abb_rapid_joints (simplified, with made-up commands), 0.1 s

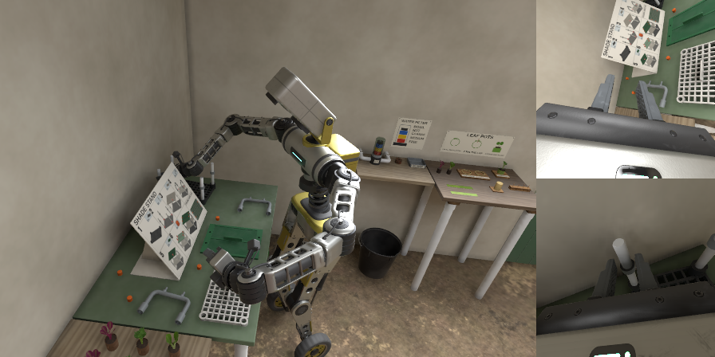R joints 67 61 -98 87 6 -62 -70, 567 -489 118, 67 -59 -45, -67 -75 -1, 29. L joints 99 55 -104 46 -15 89 26, 550 339 361, 18 -90 -39, -49 26 -83, 34. Torso joints 463. Base. Camera 728 998 1073, -37 -75 -55, -91 41 6
T_ROB_R: MoveAbsJ [67.3,60.9,-98.2,86.7,6.4,-61.7,-69.7], v10, fine, tool0;
T_ROB_R: g_MoveTo 29.1;
T_ROB_L: MoveAbsJ [99.3,55.3,-103.6,45.7,-14.9,89.1,25.6], v10, fine, tool0;
T_ROB_L: g_MoveTo 34.3;
Set_torso [463.4];
Set_base [0.0,0.0,0.0];

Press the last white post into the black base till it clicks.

T_ROB_R: MoveAbsJ [67.6,61.1,-98.1,86.8,7.3,-61.5,-70.4], v20, fine, tool0;
T_ROB_R: g_MoveTo 33.5;
Set_base [-0.1,0.1,0.0];
